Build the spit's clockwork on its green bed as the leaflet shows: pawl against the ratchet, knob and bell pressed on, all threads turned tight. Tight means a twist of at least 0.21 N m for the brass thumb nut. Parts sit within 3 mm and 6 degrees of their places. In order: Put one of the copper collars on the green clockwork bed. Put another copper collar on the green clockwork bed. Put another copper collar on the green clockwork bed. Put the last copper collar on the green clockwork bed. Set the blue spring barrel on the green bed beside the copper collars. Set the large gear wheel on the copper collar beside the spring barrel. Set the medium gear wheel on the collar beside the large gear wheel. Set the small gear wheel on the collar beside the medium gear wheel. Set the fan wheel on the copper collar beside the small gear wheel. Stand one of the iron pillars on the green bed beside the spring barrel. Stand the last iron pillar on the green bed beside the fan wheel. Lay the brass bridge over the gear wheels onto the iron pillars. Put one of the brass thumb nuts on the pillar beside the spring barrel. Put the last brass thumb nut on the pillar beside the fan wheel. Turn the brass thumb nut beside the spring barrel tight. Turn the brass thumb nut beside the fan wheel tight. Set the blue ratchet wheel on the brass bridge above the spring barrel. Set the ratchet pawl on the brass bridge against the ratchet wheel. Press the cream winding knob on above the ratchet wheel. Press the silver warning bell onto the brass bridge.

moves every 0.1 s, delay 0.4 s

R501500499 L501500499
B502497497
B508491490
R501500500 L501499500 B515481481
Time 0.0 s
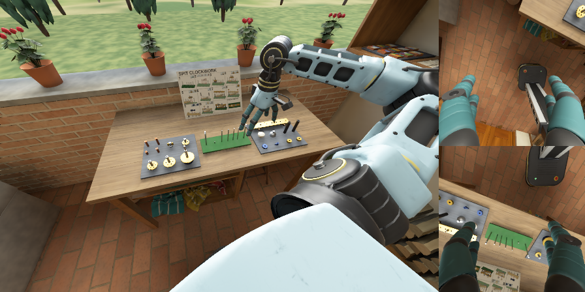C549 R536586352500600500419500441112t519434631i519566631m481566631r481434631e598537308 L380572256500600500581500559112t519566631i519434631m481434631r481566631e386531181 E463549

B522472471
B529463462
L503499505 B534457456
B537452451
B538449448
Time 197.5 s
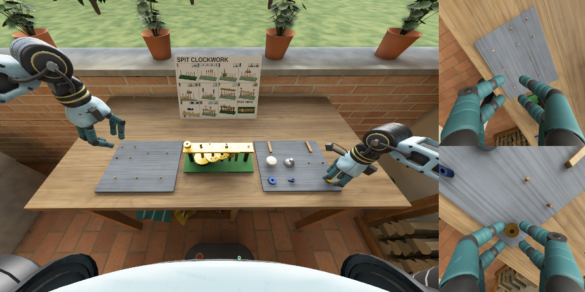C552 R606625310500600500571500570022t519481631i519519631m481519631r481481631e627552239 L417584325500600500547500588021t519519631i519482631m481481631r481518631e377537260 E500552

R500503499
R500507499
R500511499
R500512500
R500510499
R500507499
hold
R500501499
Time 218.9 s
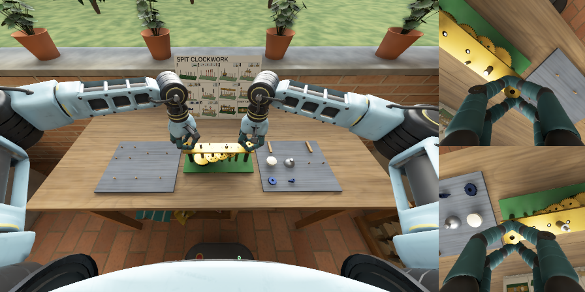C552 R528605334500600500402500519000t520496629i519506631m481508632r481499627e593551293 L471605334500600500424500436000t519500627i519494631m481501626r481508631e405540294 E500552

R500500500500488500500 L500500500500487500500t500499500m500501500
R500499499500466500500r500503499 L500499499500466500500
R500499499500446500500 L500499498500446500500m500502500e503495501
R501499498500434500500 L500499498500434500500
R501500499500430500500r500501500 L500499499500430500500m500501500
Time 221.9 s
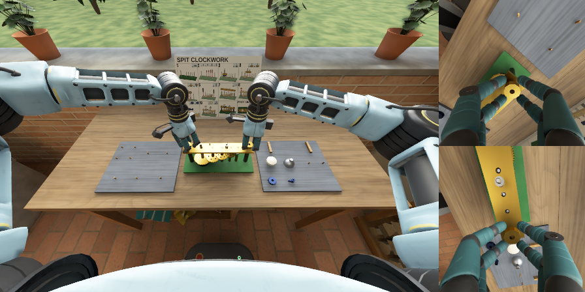C552 R528605334500600500509500600015t519484631i519515631m481515631r481485631e593551294 L471605334500600500428500569015t518515631i519484631m481484631r481515632e409529293 E500552

R500500499500537500500t500505500i500495500m500495500r500498500 L500500499500537500500i500505500m500505499
R500500499500561500500t500505500 L500500499500560500500t500497499i500501500m500503499
R500500498500569500500t500509495i500485492m500484492r500518492e499498501 L500500499500569500500t500487495i500515492m500517491r500482491
R500500498500571500500t500519488i500470480m500470480r500533481 L500500499500571500500t500478488i500528481m500530480r500468479
R500500498500571500500t500526482i500461469m500462469r500540471 L500499499500572500500t500474483i500537471m500537470r500461469
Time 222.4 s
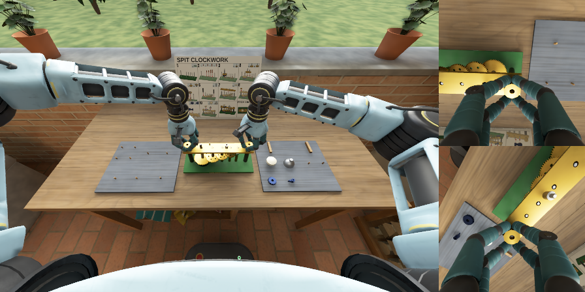C552 R528605334500600501437499578000t519491631i519508631m481508631r481491631e593551293 L471605334500600500400500500000t519507632i519491631m481492632r481508632e411525292 E500552

R500499498500572500500t500523485i500466472r500534474 L500499498500572500500e499507502
R500498498500572500500 L500499498500572500500i500534473m500533473
R500499499500572500500 L500499498500571500500
R500499499501572500500t498522486 L500499498501571500500i500535472
R500499499501572500500r500531475 L500499499501571500500
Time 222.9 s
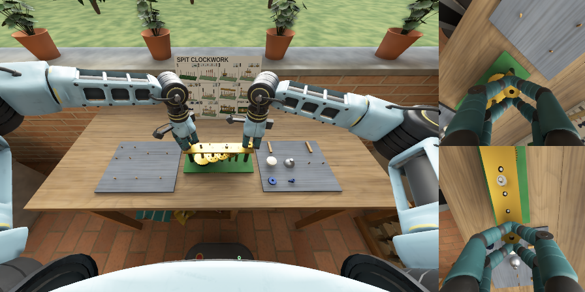C552 R528605334500600500524500597000t519497629i519502630m481504631r481498628e593551293 L471605334500600500440500580000t519501628i519495630m481498630r481504631e409530293 E500552

R500499499501572500500 L500499499500572500500t499480487
R501499499500572500500i500464470e499498500 L500499499500572500500e499505501
R501499499500572500500 L500499499500572500500
R501499499500572500500 L500499499500572500500i500537471
R501499498500572500500 L500499499500572500500
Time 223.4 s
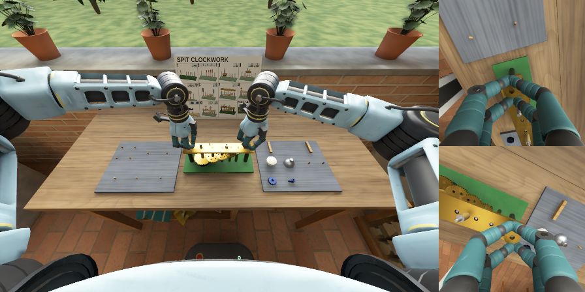C552 R528605334500600500596500529000t520497629i519504631m481506631r481499628e593551293 L471605334500600500537500593000t520500628i519493631m481498629r481505631e408533293 E500552

R501499498500572500500 L500499499500572500500
R501499498500572500500m500461468 L500499499500571500500r500461468e498505500
R500499498500571500500i500463469 L500499499500571499500
R500499498500571500500 L500499499500571499500i500538470
R500499497500571500500m500460467 L500499499500572500500r500460467
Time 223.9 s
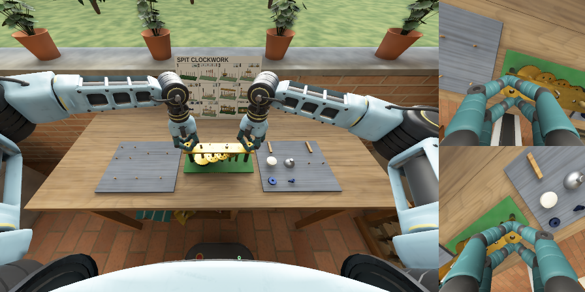C552 R528605334500600500574500433000t520497629i519504631m481506632r481500628e593551293 L471605334500600500599500516000t520498627i519492631m481500628r481506632e407535294 E500552

R500499497500572500500e499498500 L500499499500572500500e500504501
R500499497500572500500 L500499499500572500500i500539469
R500499497500572500500 L501499499500572500500m500530475
R499499498500572500500 L501499499500572500500
R499499498500572500500 L501499499500572499500e501503501
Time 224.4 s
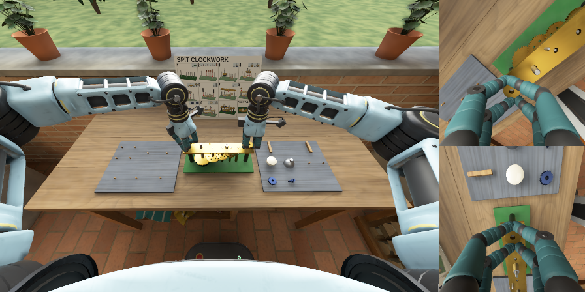C552 R528605334500600500481500402000t520497629i519506632m481507633r481500628e593552293 L471605334500600500565500424000t520498627i519491632m481500628r481508633e406538294 E500552

R499499498500572501500 L501499499500571499500
R499499498501559501500 L501499499500559500500
R499499498500537500500 L501499499500538500500
R499499498500517500500
hold
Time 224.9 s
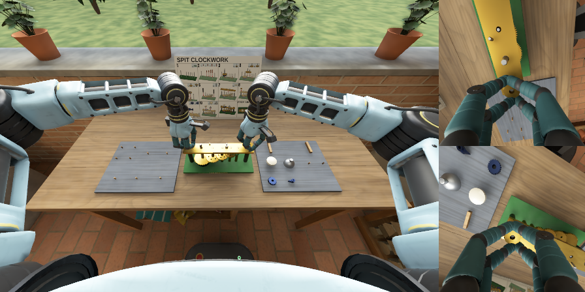C552 R528605334501600500406501466000t520497629i519506632m481507633r481500628e593552293 L470605334500600500468500405000t520498627i519491632m481500628r481508633e406540294 E500552

Rr500529476
hold
Rm500461469r500529477 Lt499483488i500538470m500529476r500460468
Rt499514491i500471479m500470478r500520486 Lt499490494i500530479m500521485r500469478
Rt499499499i500492493m500490492r500501498 Lt499505501i500511493m500501498r500489492
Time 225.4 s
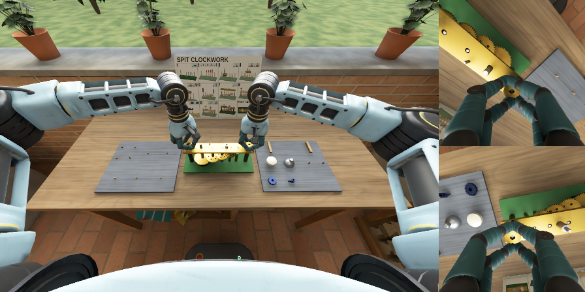C552 R528605334500600500402500518000t520497629i519506632m481506632r481501627e593552293 L470605334500600500425500434000t520498627i519491632m481500628r481508633e406540294 E500552

Rt499488502i500508499m500506498r500485503 Lt499516504i500495498m500486503r500506498
Rt499487503i500512500m500509499r500483504 Lt499517504i500493499m500483504r500509499
Rt499488503i500513502m500511501r500482504 Lt499516504i500489501m500484504
Rt500495501i500510501m500507501r500486503 Lt499510502i500493501m500487502
Ri500503500m500503500r500495501 Lt500503501i500498501m500495501
R500500500500496500500r500501500 L500500499500496500500t500499500m500499500
